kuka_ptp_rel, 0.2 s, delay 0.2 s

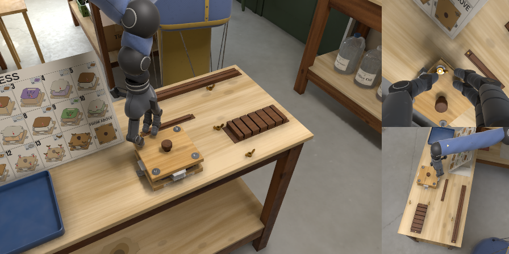R joints 116 32 -126 81 -73 24 -10, 902 -307 948, -1 0 -100, -83 56 0, 33, tips 0 -27 176, 15 29 178, -15 28 178. Torso joints 603. Base. Camera 1572 -300 1626, -70 14 -70, 20 98 0

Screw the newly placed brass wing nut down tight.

PTP_REL {A1 1.14, A2 1.31, A3 -0.17, A4 4.16, A5 0.47, A6 -0.83, A7 2.61}
GRIP(36.9)
SET_base({forward 0.0, left 0.1, turn_left 0.05})
